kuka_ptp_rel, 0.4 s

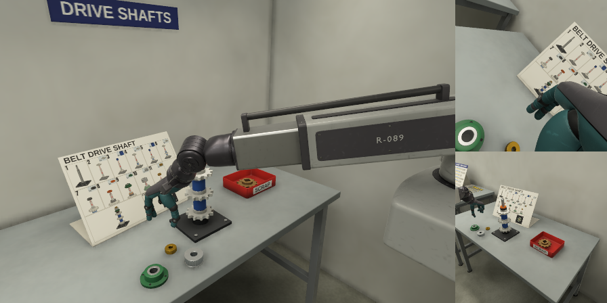R joints -46 80 115 -17 -46 27, 548 485 149, 1 -2 -100, 89 45 0, 64, tips 15 8 122, 24 87 123, 6 87 122, -9 31 78, -18 32 70. Torso joints 693. Base. Camera -82 680 560, 79 -51 -33, -55 -84 -1

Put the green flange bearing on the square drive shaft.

PTP_REL {A1 -4.67, A2 -5.88, A3 25.0, A4 -5.47, A5 4.01, A6 9.07}
GRIP(63.8)
